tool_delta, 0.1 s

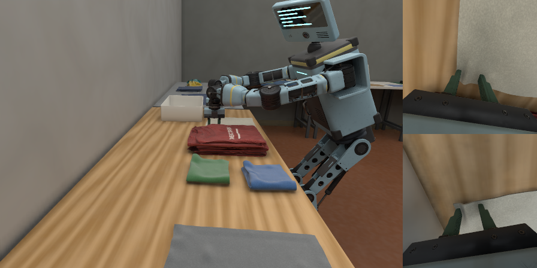R 95 425 1740, 1 100 -1, 100 -1 -2, 39. L 79 425 1421, 1 100 0, 100 -1 -2, 40. Base. Camera 441, 1 30 95, 100 -2 0

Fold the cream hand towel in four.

R500502503500500500499 L499502503500500500499 B500500500
